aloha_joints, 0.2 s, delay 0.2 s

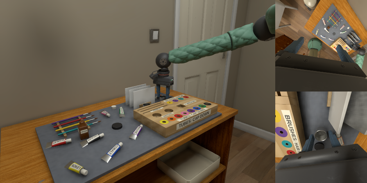R joints 19 68 -38 92 67 -74 -62, 648 -638 52, 0 0 -100, 98 -21 0, 49. L joints 106 20 -90 82 -76 97 -117, 841 -37 624, 0 0 -100, 0 -100 0, 110. Torso joints 874. Camera 327 302 403, 44 -84 -31, -89 -45 -3
[1.847, 0.351, -1.566, 1.435, -1.331, 1.698, -2.041, 1.00, 0.328, 1.181, -0.664, 1.607, 1.172, -1.286, -1.078, 0.44, 0.874]

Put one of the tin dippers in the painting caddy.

[1.847, 0.351, -1.566, 1.435, -1.331, 1.698, -2.041, 1.00, 0.325, 1.171, -0.668, 1.596, 1.164, -1.277, -1.081, 0.44, 0.874]
